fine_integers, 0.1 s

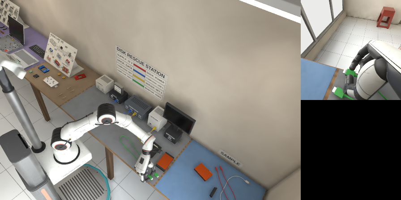R 420 -467 29, 15 -47 -87, -99 -9 -12, 4, tips 24 46 154, 26 83 157, 9 61 91, -14 58 82, -30 59 74. Base. Camera -142 -819 1550, 52 43 -73, 72 -69 11
41983,-46669,2864,20564,-19274,6457,430,2426,4622,15412,2571,8259,15743,941,6106,9132,-1405,5831,8161,-3048,5858,7383,0,0,0

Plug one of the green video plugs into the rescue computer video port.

42731,-44633,5659,21769,-18172,6658,0,2677,6071,14812,2865,6659,14843,940,6251,9002,-1469,5952,8032,-3011,5885,7282,2,1,0
